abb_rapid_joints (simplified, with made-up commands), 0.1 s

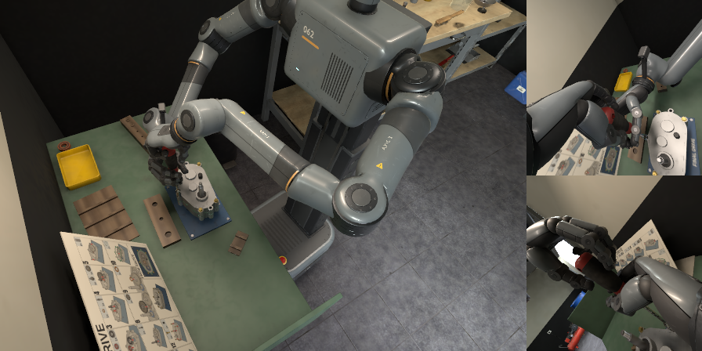R joints 15 50 -49 84 -9 46 139, 505 -91 1082, -28 96 0, 96 28 0, 5, tips 17 36 123, 24 58 125, 6 57 124, -14 58 121. L joints 68 37 -73 110 54 -57 36, 511 -116 1138, 0 0 -100, -56 83 0, 42, tips 17 -18 123, 26 -76 124, 6 -76 125, -13 -40 67. Torso joints 843. Base. Camera 698 392 1807, -42 -39 -82, -77 62 10
T_ROB_R: MoveAbsJ [15.1,49.8,-49.4,83.9,-9.5,45.7,139.1], v10, fine, tool0;
T_ROB_R: g_MoveTo 5.1;
T_ROB_R: Set_thumb [16.7,36.0,123.3];
T_ROB_R: Set_index [24.5,57.9,125.1];
T_ROB_R: Set_middle [5.6,57.3,124.3];
T_ROB_R: Set_ring [-13.5,57.6,120.9];
T_ROB_L: MoveAbsJ [68.4,36.8,-73.0,110.3,54.3,-56.5,36.3], v10, fine, tool0;
T_ROB_L: g_MoveTo 42.2;
T_ROB_L: Set_thumb [16.9,-17.6,123.4];
T_ROB_L: Set_index [26.2,-76.5,124.4];
T_ROB_L: Set_middle [5.6,-76.0,124.6];
T_ROB_L: Set_ring [-13.1,-40.1,66.6];
Set_torso [843.5];
Set_base [0.0,0.0,0.0];

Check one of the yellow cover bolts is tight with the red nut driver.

T_ROB_R: MoveAbsJ [7.2,47.7,-43.5,91.2,-8.1,34.7,134.5], v400, fine, tool0;
T_ROB_R: g_MoveTo 4.9;
T_ROB_R: Set_thumb [16.6,36.2,123.3];
T_ROB_R: Set_index [24.3,57.7,124.6];
T_ROB_R: Set_ring [-14.0,57.6,120.8];
T_ROB_L: g_MoveTo 42.5;
T_ROB_L: Set_thumb [16.8,-17.5,123.4];
T_ROB_L: Set_index [25.9,-76.6,124.4];
T_ROB_L: Set_middle [5.6,-76.1,124.6];
T_ROB_L: Set_ring [-13.3,-40.2,65.9];
Set_base [0.0,-0.1,0.0];
